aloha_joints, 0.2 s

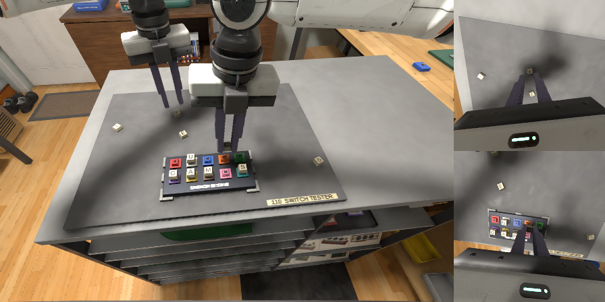R joints 103 16 -93 96 103 -86 75, 418 0 84, 0 6 -100, 9 -99 -6, 17. L joints 106 18 -110 61 111 -85 62, 581 142 71, -1 -1 -100, 38 -92 0, 26. Torso joints 349. Base. Head 0 52. Camera 145 0 411, 62 0 -79, 0 -100 0
[1.848, 0.318, -1.914, 1.070, 1.937, -1.484, 1.084, 0.21, 1.802, 0.282, -1.624, 1.683, 1.802, -1.496, 1.301, 0.13, 0.349, 0.000, 0.000, 0.000, 0.000, 0.906]

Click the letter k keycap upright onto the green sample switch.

[1.818, 0.309, -1.921, 1.052, 1.911, -1.456, 1.083, 0.21, 1.778, 0.271, -1.632, 1.688, 1.778, -1.474, 1.297, 0.00, 0.349, 0.000, 0.000, 0.000, -0.001, 0.906]
